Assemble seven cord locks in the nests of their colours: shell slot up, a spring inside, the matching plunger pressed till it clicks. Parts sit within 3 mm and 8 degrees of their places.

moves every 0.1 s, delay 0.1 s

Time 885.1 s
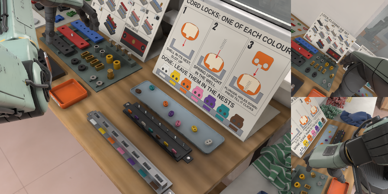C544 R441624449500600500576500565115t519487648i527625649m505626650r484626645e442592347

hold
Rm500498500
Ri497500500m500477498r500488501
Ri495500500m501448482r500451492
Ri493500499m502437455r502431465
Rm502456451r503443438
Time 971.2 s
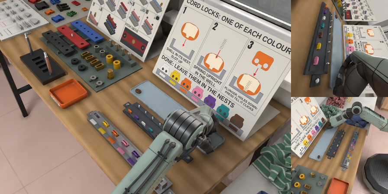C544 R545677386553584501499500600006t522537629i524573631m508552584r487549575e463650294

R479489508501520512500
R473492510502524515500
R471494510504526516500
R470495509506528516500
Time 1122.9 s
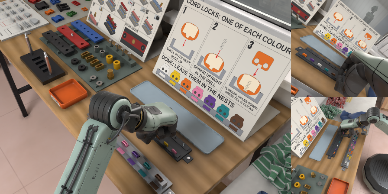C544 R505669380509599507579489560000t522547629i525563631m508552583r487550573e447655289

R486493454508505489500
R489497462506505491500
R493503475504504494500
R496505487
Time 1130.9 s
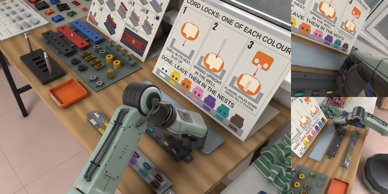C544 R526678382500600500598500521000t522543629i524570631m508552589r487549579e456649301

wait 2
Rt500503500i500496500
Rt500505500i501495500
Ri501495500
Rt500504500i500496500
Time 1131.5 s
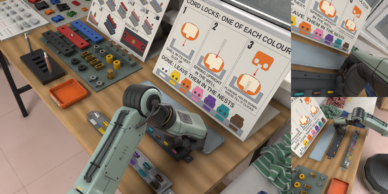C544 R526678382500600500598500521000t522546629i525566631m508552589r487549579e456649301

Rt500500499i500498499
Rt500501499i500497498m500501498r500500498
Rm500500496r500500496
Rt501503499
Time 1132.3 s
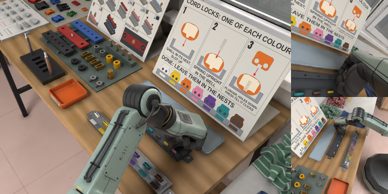C544 R526678382500600500598500521000t522547629i525564631m508552584r487549574e456649301

R501499499
hold
R501499499
hold
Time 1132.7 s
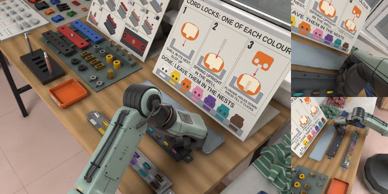C544 R526678381500600500598500521000t522547629i525564631m508553583r487550573e456649300

hold
hold
R500499500
R500497500
R500495500
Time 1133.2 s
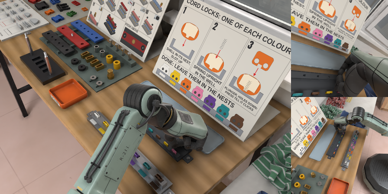C544 R527678381500600500598500521000t522547629i525564631m508553583r487550573e456649300

R499493500
R498489498
R496486493500498498500
R488487481501493494500
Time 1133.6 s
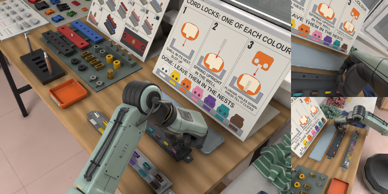C544 R526674381500600500598500521000t522547629i525564631m508553583r487550573e456649301

R479491469502489491500
R475493464503488490500
R475493463504487490500
R476494464504487491500
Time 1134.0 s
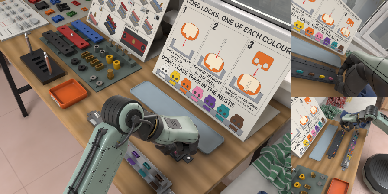C544 R519669370512599504593487534000t522547629i525564631m508553583r487550573e447655286

R477495464504488491500
R480497469504490492500
R486502478504493495500
R492505488502496497500
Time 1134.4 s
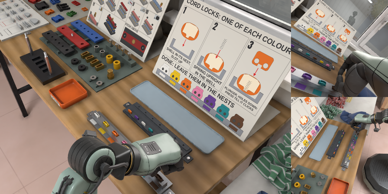C544 R510667355524596514583472549000t522547629i525564631m508553583r487550573e434658262

R497504495
R499502499500499500500
hold
hold
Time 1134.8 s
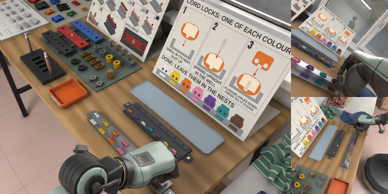C544 R508668352526595517580469552000t522547629i525564631m508553583r487550573e430658256

R500502500
R500504500
R500505500
R500505500
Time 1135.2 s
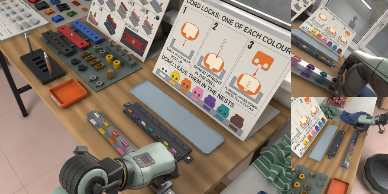C544 R508669352526595517580469552000t522547629i525564631m508553583r487550573e429658256

R499504500
R499502499
hold
R499500499
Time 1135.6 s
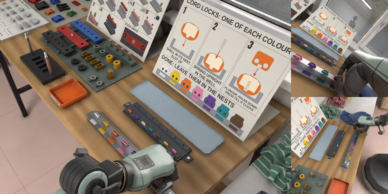C544 R508671352526595517580469552000t522547629i525564631m508553583r487550573e429658255

hold
R499500500500500501500t500502499
R501501500497500505500
R502501501494500509500
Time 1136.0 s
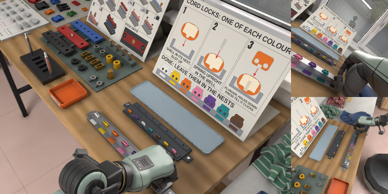C544 R507671351526595517580470552000t522547629i525564631m508553583r487550573e429658255

R503501502492500511500
R503501503492500512500
R503500502492500512500
R503501501493500511500
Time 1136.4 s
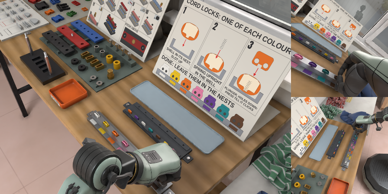C544 R508672352511599507583487554000t522547629i525564631m508553583r487550573e435658265

R502502501496500507500
R500502501
R499501500
hold
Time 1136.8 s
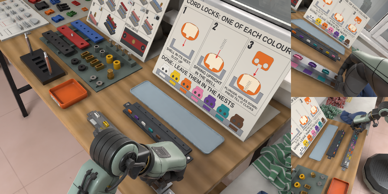C544 R508672352500600500584500554000t522547629i525564631m508553583r487550573e440658272

hold
hold
Rt500501499i500499499
Rt500501500i500500501
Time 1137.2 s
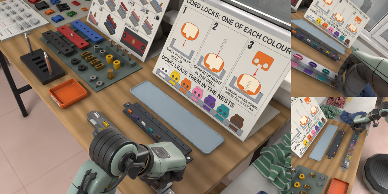C544 R508672352500600500584500554000t522547629i525564631m508553583r487550573e440658272

Rt500499500i500501500
Rt500496500i499505500m500500503r500499503
Rt500496500
Rr500499503
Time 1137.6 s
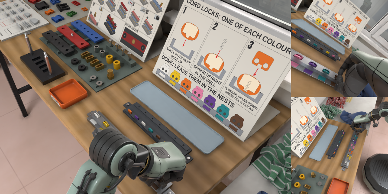C544 R508672352500600500584500554000t522546629i525566631m508552584r487549574e440658272

Ri500502500m500500503r500500503
hold
Rm499500503r500500502
hold
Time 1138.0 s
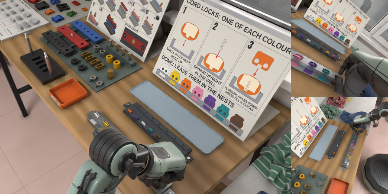C544 R508672352500600500584500554000t522543629i524570631m508552588r487549578e440658272

Rr500500501
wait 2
R507496502
R515493504500498500500
R529495507500496500500
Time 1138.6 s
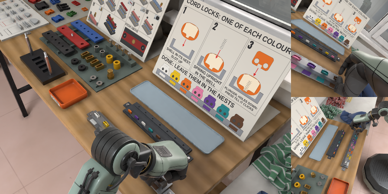C544 R510671352500600500584500555000t522543629i524570631m508552589r487549580e441658272

R541499510500494500500
R545501511500494500500
R543501511500494500500
R533501508500496499500
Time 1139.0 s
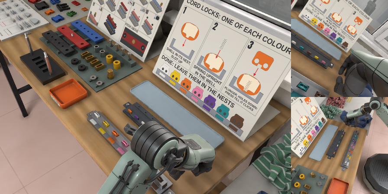C544 R527671357499600500579501562000t522543629i524570631m508552589r487549580e451656281

R522502505500497499500
R511501503
hold
hold
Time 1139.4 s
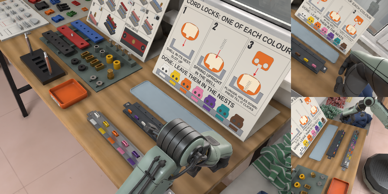C544 R535672359500600499576501565000t522543629i524570631m508552589r487549580e458653285

hold
R493500507500501500500
R485500516500502500500
R477500526500503500500
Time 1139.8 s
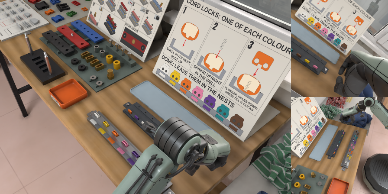C544 R533672361500600500577501564000t522543629i524570631m508552589r487549580e458654285

R471501533500504500500
R467502537500505500500
R466503537500505500500
R467502536501504500500
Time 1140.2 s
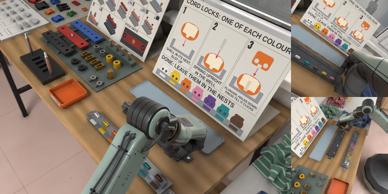C544 R520672375500600499581501559000t522543629i524570631m508552589r487549580e454653290

R470502533501504500500
R479505523500503500500
R488508512
R496505505
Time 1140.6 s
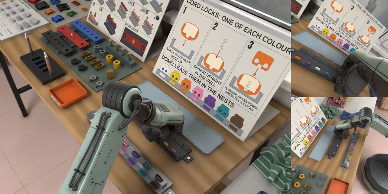C544 R509674387500600499584500554000t522543629i524570631m508552589r487549580e451652297

hold
hold
hold
R500506500
